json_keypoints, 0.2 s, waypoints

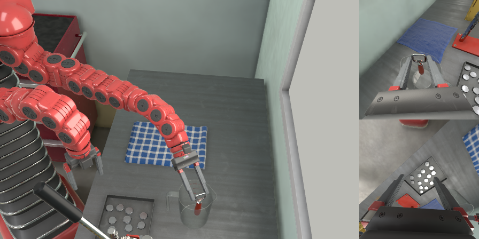R 644 127 231, 0 0 -100, 0 100 0, 80. L 879 394 170, 79 -14 -59, -18 -98 -1, 40. Camera 1349 -78 1184, -54 45 -71, 63 78 1
{"right": {"points": [644.7, 127.6, 350.8, 644.4, 77.4, 230.9, 644.4, 177.4, 230.7]}, "left": {"points": [784.0, 411.3, 241.1, 873.6, 364.6, 169.8, 884.5, 423.7, 170.1]}}

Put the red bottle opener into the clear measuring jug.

{"right": {"points": [645.2, 127.9, 350.2, 644.8, 77.5, 230.4, 644.8, 177.5, 230.0]}, "left": {"points": [783.9, 411.2, 240.3, 874.5, 369.4, 169.1, 883.6, 418.8, 169.3]}}
